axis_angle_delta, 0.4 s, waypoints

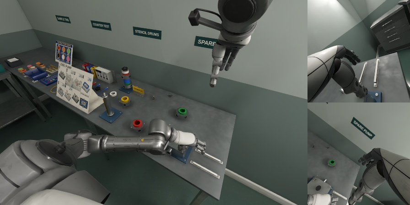R 556 73 509, 0 0 -100, 100 0 0, 104, tips 9 -10 133, 25 112 135, 7 113 135, -11 113 131. L 502 52 105, 17 -31 -93, -45 82 -36, 79, tips 11 -5 134, 26 -101 136, 7 -100 135, -11 -43 71. Base. Head 31 41. Camera 126 45 719, 64 39 -66, 52 -85 0

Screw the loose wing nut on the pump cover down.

right position: 0.1 0.1 -0.1; rotation: -0.42 0.90 -0.12 0.1
left position: 3.0 1.7 0.1; rotation: -0.55 0.80 0.25 0.1; gripper: 8.5; thumb: -0.1 0.6 -0.1; index: 0.0 0.1 0.0; middle: 0.0 0.0 0.0; ring: 0.0 0.0 0.0
base: 0.0 0.0 0.0
